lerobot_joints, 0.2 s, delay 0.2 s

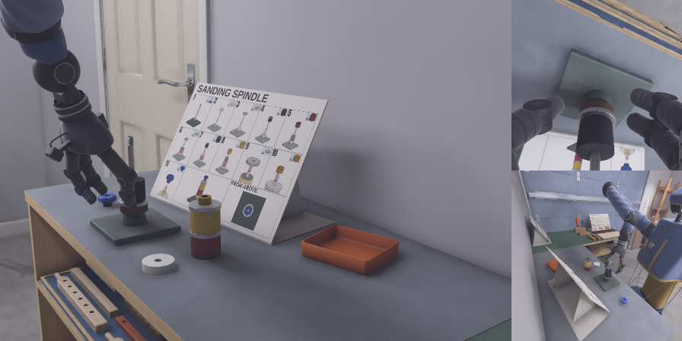R joints 127 17 -108 131 -56 1 74, 573 110 91, 29 25 -93, -66 75 0, 72, tips 0 -48 176, 15 46 178, -15 46 178. Torso joints 465. Base. Camera 593 -1005 425, 22 94 -26, 97 -23 1
{"j1.pos": 127.1, "j2.pos": 17.1, "j3.pos": -107.5, "j4.pos": 130.9, "j5.pos": -56.0, "j6.pos": 1.4, "j7.pos": 74.0, "grip.pos": 47, "thumb_x.pos": 0.0, "thumb_y.pos": -48.0, "thumb_z.pos": 176.2, "index_x.pos": 15.2, "index_y.pos": 46.3, "index_z.pos": 177.9, "middle_x.pos": -15.2, "middle_y.pos": 46.1, "middle_z.pos": 177.9, "t1.pos": 465.0, "forward.pos": 0.0, "left.pos": 0.0, "turn_left.pos": 0.0}

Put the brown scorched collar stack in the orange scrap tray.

{"j1.pos": 125.3, "j2.pos": 15.0, "j3.pos": -109.2, "j4.pos": 127.4, "j5.pos": -54.8, "j6.pos": 0.2, "j7.pos": 72.0, "grip.pos": 47, "thumb_x.pos": 0.0, "thumb_y.pos": -48.2, "thumb_z.pos": 176.2, "index_x.pos": 15.2, "index_y.pos": 47.2, "index_z.pos": 177.9, "middle_x.pos": -15.2, "middle_y.pos": 47.0, "middle_z.pos": 177.9, "t1.pos": 463.7, "forward.pos": 0.0, "left.pos": 0.0, "turn_left.pos": 0.0}
